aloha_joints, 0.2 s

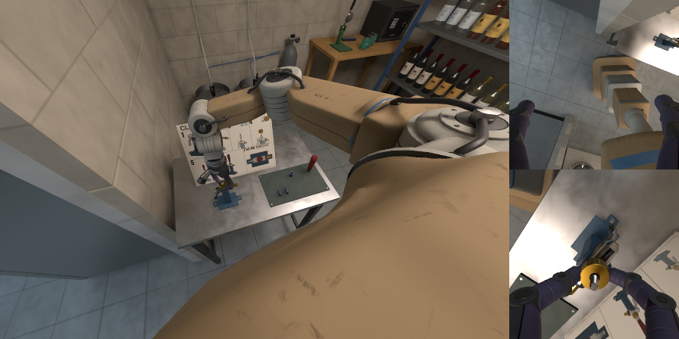R joints 78 15 -100 73 -74 -7 134, 413 -174 158, -1 0 -100, 97 25 -1, 24, tips 0 -20 145, 0 21 146. L joints 159 3 -145 79 -74 75 -131, 372 223 614, 0 0 -100, 0 -100 0, 126, tips 0 75 146, 0 -74 147. Torso joints 727. Base. Head -40 54. Camera 71 -47 736, 44 -38 -81, -65 -76 0
[2.782, 0.060, -2.535, 1.376, -1.284, 1.310, -2.284, 1.00, 0.000, 0.075, 0.146, 0.000, -0.074, 0.147, 1.357, 0.261, -1.751, 1.280, -1.291, -0.130, 2.338, 0.19, 0.000, -0.020, 0.145, 0.000, 0.021, 0.146, 0.727, 0.000, 0.000, 0.000, -0.702, 0.948]

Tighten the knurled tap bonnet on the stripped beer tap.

[2.782, 0.061, -2.535, 1.376, -1.284, 1.310, -2.284, 1.00, 0.000, 0.075, 0.146, 0.000, -0.074, 0.147, 1.328, 0.264, -1.691, 1.271, -1.331, -0.175, 2.590, 0.07, 0.000, 0.005, 0.134, 0.000, -0.015, 0.128, 0.727, 0.000, 0.000, 0.000, -0.701, 0.948]
